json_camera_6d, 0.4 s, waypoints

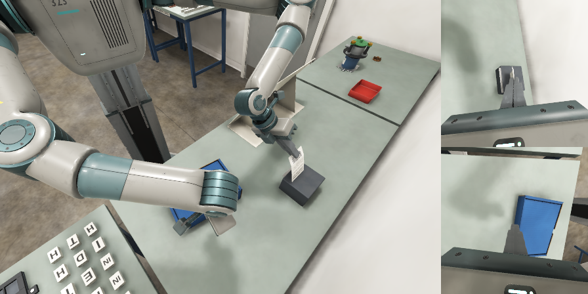R -35 200 591, -12 45 89, -50 -80 34, 0. L 251 22 672, 66 55 52, 56 11 -82, 0. Base. Camera 723, -1 -63 -78
{"right": {"position": [-0.035, 0.200, 0.591], "rotation": [-0.855, 0.407, -0.322, -0.505, -0.796, 0.335], "gripper": 0.000}, "left": {"position": [0.251, 0.022, 0.672], "rotation": [0.509, -0.828, 0.236, 0.558, 0.108, -0.823], "gripper": 0.000}, "base": [0.000, 0.000, 0.000]}

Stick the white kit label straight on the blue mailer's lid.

{"right": {"position": [-0.035, 0.201, 0.591], "rotation": [-0.855, 0.407, -0.321, -0.505, -0.795, 0.335], "gripper": 0.000}, "left": {"position": [0.093, 0.052, 0.627], "rotation": [0.587, -0.785, 0.198, 0.491, 0.151, -0.858], "gripper": 0.001}, "base": [0.000, 0.000, 0.000]}
